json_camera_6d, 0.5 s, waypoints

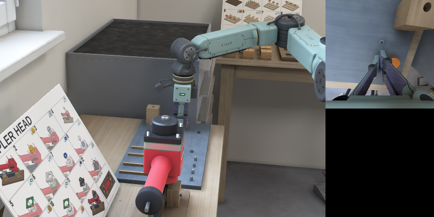R 55 54 1637, -5 93 36, 4 -36 93, 0. Base. Camera 628, 3 -94 -34
{"arm": {"position": [0.055, 0.054, 1.637], "rotation": [-0.998, -0.058, 0.015, 0.035, -0.360, 0.932], "gripper": 0.000}, "base": [0.000, 0.000, 0.000]}

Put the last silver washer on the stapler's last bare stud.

{"arm": {"position": [0.077, 0.058, 1.635], "rotation": [-0.852, 0.135, -0.506, -0.520, -0.330, 0.788], "gripper": 0.007}, "base": [0.000, 0.000, 0.000]}
